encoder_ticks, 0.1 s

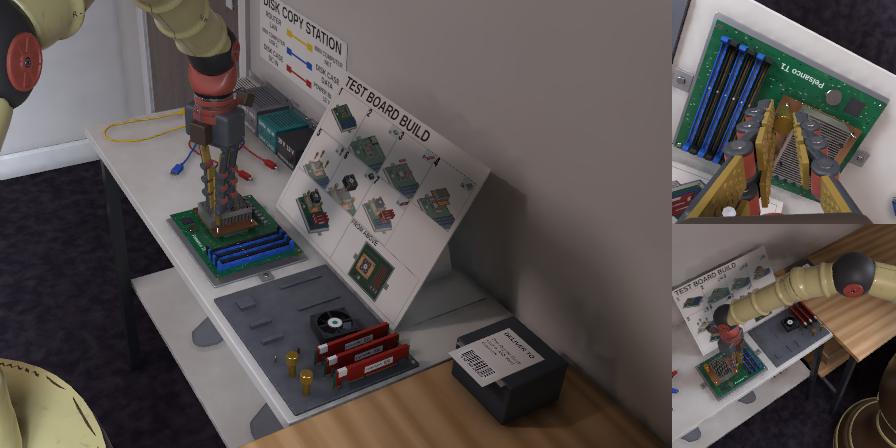R joints -42 50 20 61 1 50 -162, 583 499 98, -1 0 -100, -39 92 1, 16. Torso joints 265. Camera 42 -562 830, 51 67 -55, 81 -58 4
1572,2613,2274,2737,2054,2613,208,16,265

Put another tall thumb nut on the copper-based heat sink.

1570,2622,2274,2730,2054,2607,176,0,265
